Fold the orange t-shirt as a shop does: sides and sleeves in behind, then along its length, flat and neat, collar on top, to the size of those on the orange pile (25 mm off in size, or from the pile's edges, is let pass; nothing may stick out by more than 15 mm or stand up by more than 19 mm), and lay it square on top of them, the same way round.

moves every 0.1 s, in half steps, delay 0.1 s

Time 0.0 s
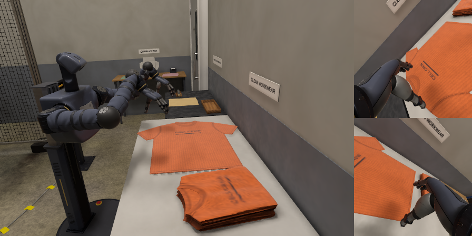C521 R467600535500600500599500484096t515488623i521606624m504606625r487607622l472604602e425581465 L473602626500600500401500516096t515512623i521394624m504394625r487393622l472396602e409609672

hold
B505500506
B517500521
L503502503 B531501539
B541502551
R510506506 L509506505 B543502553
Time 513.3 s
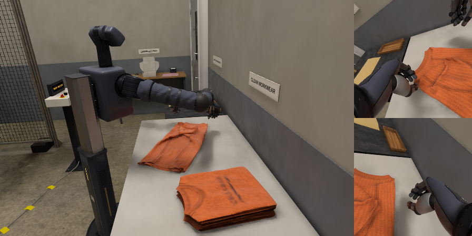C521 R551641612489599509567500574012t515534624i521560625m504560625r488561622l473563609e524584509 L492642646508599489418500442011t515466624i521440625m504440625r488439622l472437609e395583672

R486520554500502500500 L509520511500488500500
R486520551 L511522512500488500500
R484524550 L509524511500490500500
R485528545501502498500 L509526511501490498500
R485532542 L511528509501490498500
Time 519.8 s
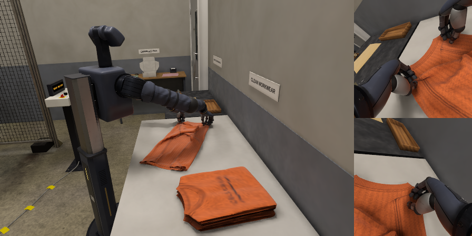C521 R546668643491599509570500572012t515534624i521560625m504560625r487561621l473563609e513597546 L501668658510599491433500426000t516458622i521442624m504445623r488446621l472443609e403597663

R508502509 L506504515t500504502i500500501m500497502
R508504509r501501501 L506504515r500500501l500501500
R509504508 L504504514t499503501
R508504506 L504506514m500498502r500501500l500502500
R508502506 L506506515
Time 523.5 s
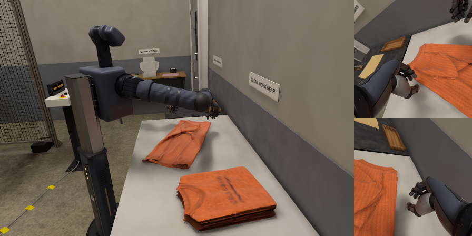C521 R549639603491599508567500574020t515530624i521564625m504564626r487565622l473567609e524581503 L485639637507599492420501440019t515470624i521436625m504436625r487435622l472433609e394585672

R499486442 L474488465500508503500e499488504
R499488442498498499500 L476488464502508501500
R498490443498498499500 L477490465502510501500
R497490445 L476492467500510500500
R497492448499498502500 L477492468500510500500
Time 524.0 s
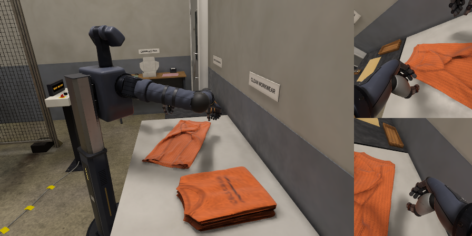C521 R549635587492599507566500575020t515530624i521564625m504564626r487565622l473567609e521576488 L478636628505600492415501447019t515470624i521436625m504436625r487435622l472433609e394584673

R499494449 L479494469502510501500
R499496452500498500500 L480496470502508501500
R499496455 L481496473499508502500
R499496457 L482496475499508502500
R497498461500498500500 L482498477500508500500e503496500
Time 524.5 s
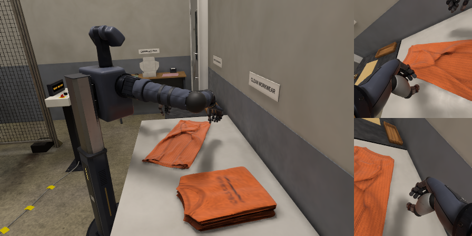C521 R549634573492599507565500576020t515530624i521564625m504564626r487565622l473567609e516572476 L472634620504600492411500455019t515470624i521436625m504436625r487435622l472433609e393584673

R498500465 L484500479500506500500e503496500
R499500470 L489498483500506500500
R499500483 L493500489
R500500494
hold
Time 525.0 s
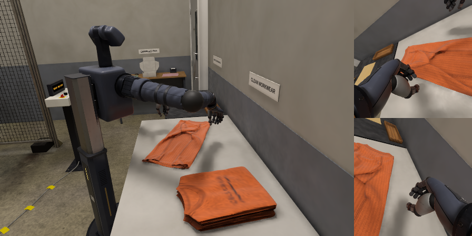C521 R548634566492599507565500576020t515530624i521564625m504564626r487565622l473567609e512569469 L469634615504600492409500459019t515470624i521436625m504436625r487435622l472433609e394584673

hold
hold
Li500499500
Lt514496500i501487501m500495502r500499500
Lt538478492i503463498m500471505r499488503l499495500
Lt549459478i504440486m500439497r497457500l495484500
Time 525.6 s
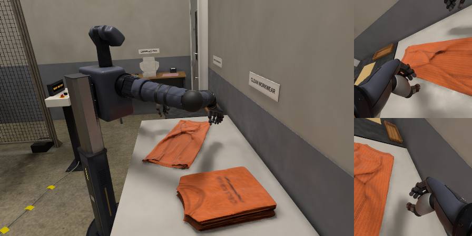C521 R548633566492599507565500576020t515530624i521564625m504564626r487565622l473567609e512569469 L469634615504600492409500459023t523469624i521429626m504433626r487435622l472433609e394584673

Lt536446462i505440475m501428482r496440490l490460490
Lt504444456i503461477m501446477r496437474l489456482
Lt492463469i502481485l492466481
Lt493483484i501491492m500490491l498484488
Lt493494495i500495495m500493493r500494494l500493493
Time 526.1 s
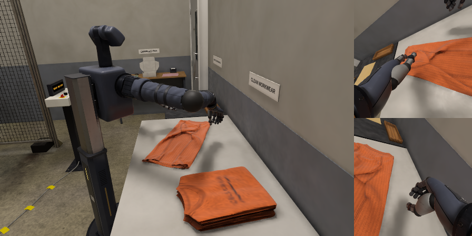C521 R548633566492599507565500576020t515530624i521564625m504564626r487565622l473567609e512569469 L469634615504600492409500459029t563402578i526362602m504354609r482362604l460386594e394584673

L500500500t495498500l500496496
L508502499504494495500l500497496
L520502498508490491500r500499499l500498497
L530504499509486489500
L535508498512484486500l500501501
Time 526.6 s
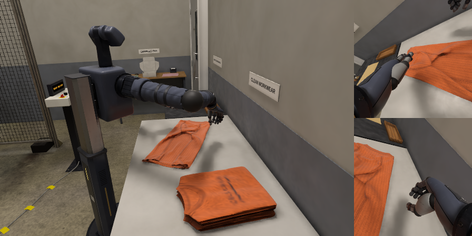C521 R548633566492599507565500576020t515530624i521564625m504564626r487565622l473567609e512569469 L472635615508600496411506454030t556397575i526357597m504347602r482355598l461379588e396585671

L540512500513482485500l499498497
L543516499516480484500
L542520496516480484500e549522463
L542522496516480484500
L541528498517480486500
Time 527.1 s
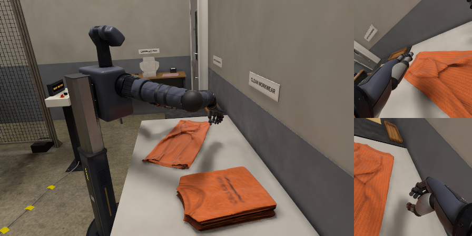C521 R548634566492599507565500576020t515530624i521564625m504564626r487565622l473567609e512569469 L484639616522597512423525441030t556397575i526357597m504347602r482355597l460380589e408592663

L538532498516482487500
L534534497515484489500
L528536498513486490500
L523538498509488492500e521520466
L517540501507492495500
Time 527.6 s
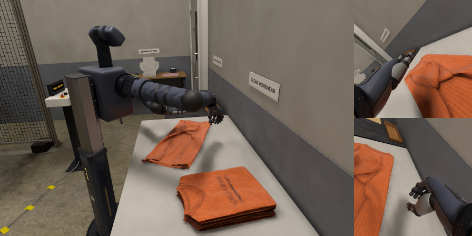C521 R548633566492599507565500576020t515530624i521564625m504564626r487565622l473567609e512569469 L494648616528591529436541434030t556397575i526357597m504347602r482355597l460380588e418600651

L510540501505496497500
L506538500503498497500
L503540500
L500542500
L498542499e499514489
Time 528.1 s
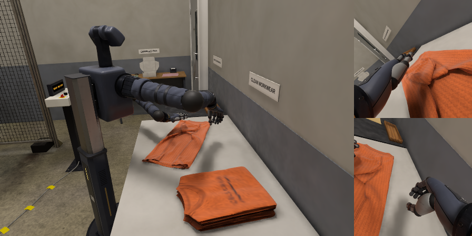C521 R548634566492599507565500576020t515530624i521564625m504564626r487565622l473567609e512569469 L497659616529590533440544434030t556397575i526357597m504347602r482355597l460380588e419605645

L500540500e502512488
L500534500e499512489
L497526500
L497514500
hold
